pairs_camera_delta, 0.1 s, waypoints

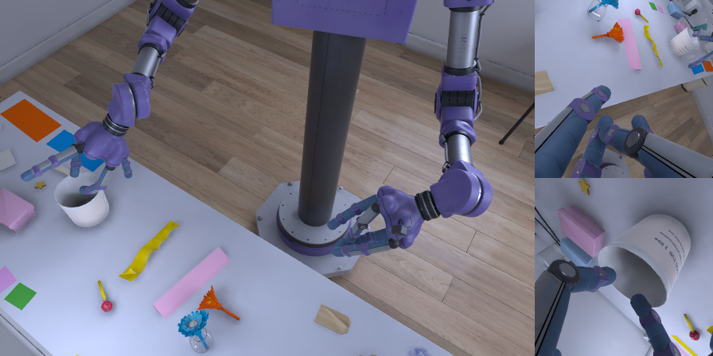R -480 5 1133, -61 69 39, 60 72 -35, 34, tips 0 -27 179, 146 0 157, 0 27 179, -146 0 158. L 164 128 982, -84 36 40, -54 -49 -68, 0, tips 0 -28 160, 32 -5 190, -1 -37 190, -32 -3 190. Camera 1770, -1 -61 -79

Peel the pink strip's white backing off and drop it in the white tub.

R: position x=+30 y=+4 z=-21 rotation rx=-0.3 ry=-0.2 rz=+0.1 grip=-3 thumb thumb_x=+0 thumb_y=+2 thumb_z=+0 index index_x=-1 index_y=+0 index_z=+1 middle middle_x=+0 middle_y=-3 middle_z=-1 ring ring_x=+1 ring_y=+0 ring_z=+1 | L: position x=-1 y=+0 z=+0 thumb thumb_x=+0 thumb_y=-1 thumb_z=-2 index index_x=+1 index_y=+0 index_z=+0 middle middle_x=+0 middle_y=+3 middle_z=+0 ring ring_x=+0 ring_y=-1 ring_z=+0
